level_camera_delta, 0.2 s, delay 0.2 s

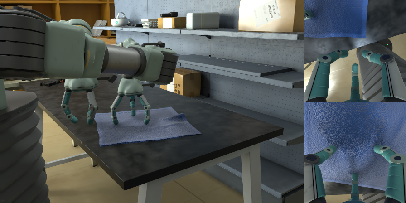R -82 349 1032, 0 100 0, -2 0 -100, 103, tips 0 -59 147, 52 29 147, -53 29 147. L -207 285 853, 0 100 0, 69 0 -73, 39, tips 0 27 146, 24 -14 146, -24 -14 146. Camera 1109, -1 27 96, 100 2 0

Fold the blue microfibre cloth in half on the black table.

R538465481500484500494t500503500i496498500m503499499 L514506497500499500485t500491498i490506497m511506497
